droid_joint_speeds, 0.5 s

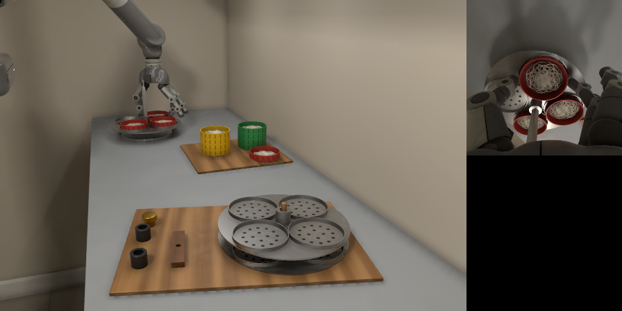R joints -40 64 -4 67 -10 57 51, 605 419 74, 0 0 -100, 85 -53 0, 95, tips 0 -62 176, 30 108 169, 0 57 178, -30 108 169. Torso joints 917. Base. Camera 277 -1125 434, 37 87 -33, 92 -39 -1

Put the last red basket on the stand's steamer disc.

[0.02, -0.08, -0.02, 0.04, 0.00, 0.05, 0.01, 0.31, 0.000, -0.004, 0.000, 0.000, 0.029, -0.020, 0.000, 0.010, 0.000, 0.000, 0.030, -0.020, 0.000, 0.000, 0.000, 0.000]
